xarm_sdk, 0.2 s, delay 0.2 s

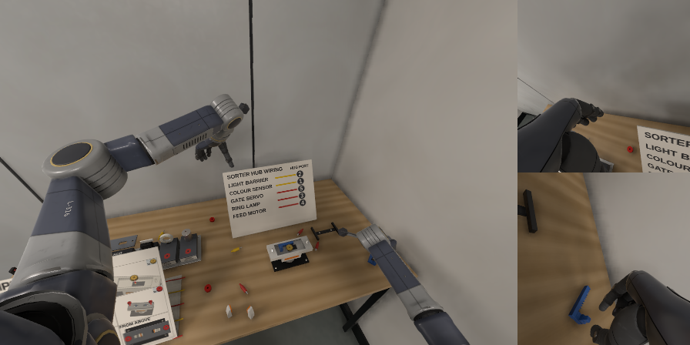R 593 -348 55, -16 -33 -93, 90 -43 0, 12, tips 15 28 124, 15 65 126, 7 44 75, -10 40 66, -21 39 60. L 636 285 383, 13 -8 -99, -36 -93 3, 96, tips 15 12 123, 21 -106 124, 4 -106 125, -13 -107 122, -28 -104 102. Base. Camera 120 19 755, 77 18 -61, 22 -98 0
right.set_servo_cartesian([592.9, -348.0, 54.7, 180.0, 21.4, 64.2])
right.set_gripper_position(103)
right.move_thumb(14.6, 27.8, 124.1)
right.move_index(15.4, 65.1, 125.5)
right.move_middle(6.7, 43.7, 74.5)
right.move_ring(-9.9, 40.0, 66.0)
right.move_little(-21.5, 38.7, 60.0)
left.set_servo_cartesian([636.2, 284.6, 383.4, 178.3, -8.9, -20.9])
left.set_gripper_position(850)
left.move_thumb(15.0, 12.0, 123.1)
left.move_index(21.1, -105.7, 124.2)
left.move_middle(4.0, -106.2, 125.3)
left.move_ring(-12.6, -106.9, 121.5)
left.move_little(-28.1, -104.4, 102.2)
base.move(0.0, 0.0, 0.0)

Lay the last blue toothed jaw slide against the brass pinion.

right.set_servo_cartesian([591.2, -348.3, 27.4, 180.0, 21.4, 64.2])
right.move_thumb(14.8, 27.8, 124.1)
right.move_index(15.3, 65.4, 125.6)
right.move_middle(6.7, 43.6, 74.0)
right.move_ring(-10.0, 40.0, 66.0)
right.move_little(-21.3, 38.7, 60.0)
left.set_servo_cartesian([636.3, 284.4, 383.3, 178.3, -8.8, -20.9])
base.move(-0.1, 0.0, 0.0)
